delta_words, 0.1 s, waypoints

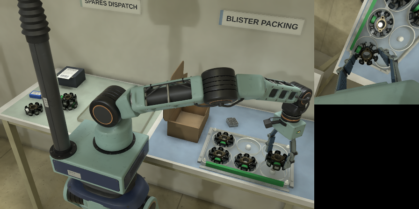R 473 804 831, 0 100 -2, -41 2 91, 86. Base. Camera 897, 0 56 83, 100 -1 0

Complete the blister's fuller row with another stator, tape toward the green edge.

R left 6 down 19 near 2 close 10
